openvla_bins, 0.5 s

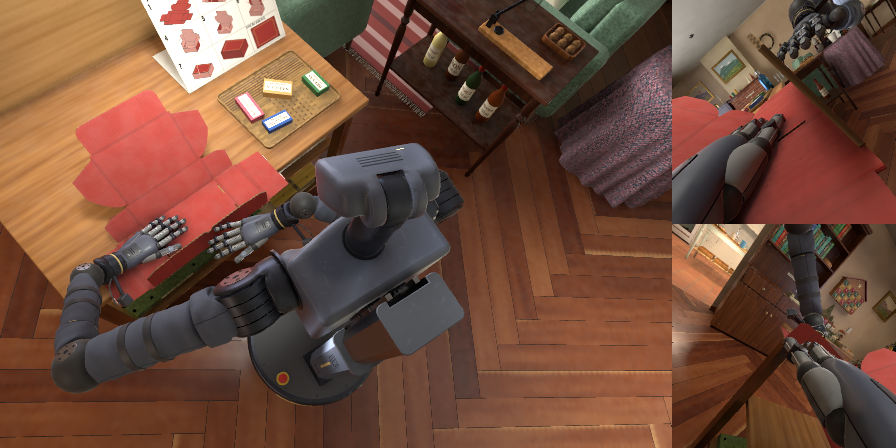R -260 73 1171, -52 47 71, -74 16 -65, 29, tips 56 104 74, 26 143 96, 4 154 102, -18 145 97, -44 126 78. L -494 77 1185, 17 5 98, -68 73 8, 29, tips 55 -104 75, 27 -143 97, 4 -153 102, -17 -145 97, -40 -123 85. Base. Camera 1917, 16 -37 -91

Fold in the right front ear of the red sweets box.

175 117 144 136 116 95 78 128 128 128 128 128 128 128 128 128 128 128 128 131 127 131 128 128 128 128 128 128 68 129 128 127 129 128 129 128 129 129 128 128 128 128 128 128 128 128 128
